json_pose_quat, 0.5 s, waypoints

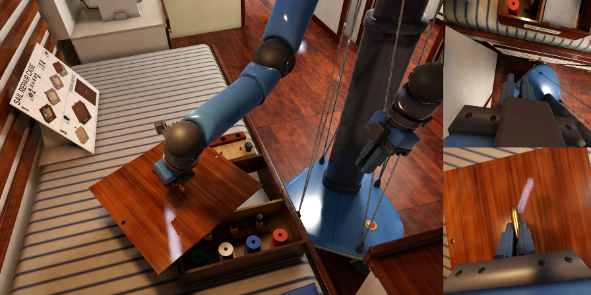R 554 -466 897, -19 -41 -89, -90 43 0, 11. L 396 -24 935, 20 -28 -94, -82 -57 0, 14. Base. Camera 954 -131 1484, -65 -30 -70, -36 93 -7
{"right": {"position": [0.554, -0.466, 0.897], "rotation": [0.198, 0.521, -0.821, 0.127], "gripper": 0.011}, "left": {"position": [0.396, -0.024, 0.935], "rotation": [0.079, 0.873, -0.456, 0.154], "gripper": 0.014}, "base": [0.000, 0.000, 0.000]}

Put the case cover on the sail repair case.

{"right": {"position": [0.530, -0.362, 0.883], "rotation": [0.220, 0.351, -0.906, 0.084], "gripper": 0.000}}
